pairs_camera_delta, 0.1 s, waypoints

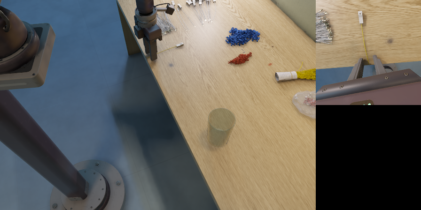R -25 -191 1015, 7 56 82, 48 71 -52, 31. Camera 745, -7 -56 -82

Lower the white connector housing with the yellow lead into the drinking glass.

position x=+1 y=+2 z=+5 rotation rx=+0.1 ry=+0.1 rz=+0.1
